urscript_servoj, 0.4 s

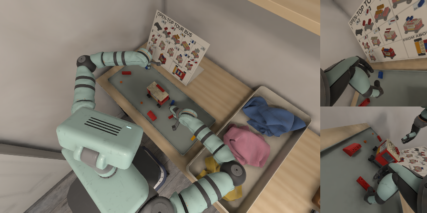R joints 92 42 -82 104 89 -47 22, 475 51 29, 1 3 -100, 24 97 3, 15, tips 14 20 90, 14 58 92, 5 37 63. L joints 76 78 -53 107 94 -115 128, 576 359 136, 0 -1 -100, -69 -72 1, 15, tips 14 -20 91, 14 -59 92, 5 -36 62. Torso joints 153. Base. Camera 227 -146 897, 24 31 -92, 72 -69 -4
servoj([1.6042, 0.7305, -1.4292, 1.8200, 1.5538, -0.8275, 0.3765]) # right
rq_move(209) # right
set_thumb([0.014, 0.020, 0.090]) # right
set_index([0.014, 0.058, 0.092]) # right
set_middle([0.005, 0.037, 0.063]) # right
servoj([1.3327, 1.3677, -0.9328, 1.8607, 1.6434, -2.0086, 2.2378]) # left
rq_move(208) # left
set_thumb([0.014, -0.020, 0.091]) # left
set_index([0.014, -0.059, 0.092]) # left
set_middle([0.005, -0.036, 0.062]) # left
set_torso([0.153])
set_base([0.000, 0.000, 0.0000])

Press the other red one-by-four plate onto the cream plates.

servoj([1.6036, 0.7314, -1.4288, 1.8203, 1.5535, -0.8272, 0.3756]) # right
set_thumb([0.014, 0.021, 0.091]) # right
set_middle([0.005, 0.036, 0.063]) # right
servoj([1.3658, 1.3431, -0.9940, 1.6857, 1.6845, -2.1108, 2.4203]) # left
rq_move(209) # left
set_index([0.014, -0.058, 0.091]) # left
